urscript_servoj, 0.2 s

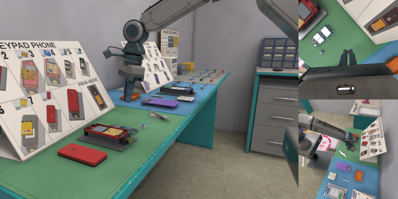R joints 15 39 20 82 -11 52 -46, 677 -4 69, 15 8 -99, 78 -63 7, 7. Torso joints 457. Camera 345 602 255, 37 -89 -27, -93 -38 -1
servoj([0.2651, 0.6865, 0.3559, 1.4356, -0.1850, 0.9099, -0.7949])
rq_move(240)
set_torso([0.457])

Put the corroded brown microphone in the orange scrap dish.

servoj([0.3153, 0.7213, 0.3121, 1.3644, -0.1369, 0.8933, -0.7153])
rq_move(238)
